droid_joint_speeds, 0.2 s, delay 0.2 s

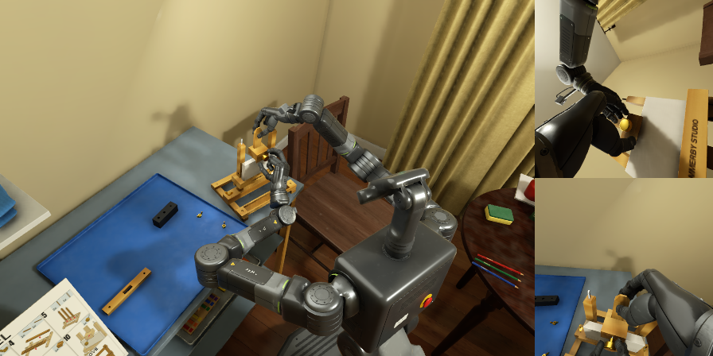R joints 90 10 -39 78 44 -85 54, 654 3 297, 14 47 -87, 99 -1 16, 4, tips 15 37 124, 23 55 126, 5 56 125, -11 42 56, -22 42 51. L joints 84 29 -95 110 -50 -66 60, 598 1 217, 100 8 3, -3 70 -71, 42, tips 15 -18 124, 24 -75 125, 6 -76 125, -10 -41 63, -22 -40 56. Torso joints 195. Base. Camera -172 621 1137, 54 -44 -72, -58 -81 7

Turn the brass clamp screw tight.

[0.00, 0.00, 0.00, 0.00, 0.00, 0.00, 0.00, 1.00, 0.000, 0.000, 0.000, 0.000, 0.000, 0.000, 0.001, 0.007, 0.005, 0.000, 0.000, 0.000, 0.000, 0.000, 0.000, 0.11, -0.03, 0.12, 0.05, 0.28, 0.04, -0.15, 0.56, 0.000, 0.000, 0.000, 0.000, 0.000, 0.000, 0.000, 0.000, 0.000, 0.000, 0.005, 0.006, -0.001, 0.000, 0.008, 0.000, 0.000, 0.000, 0.00]
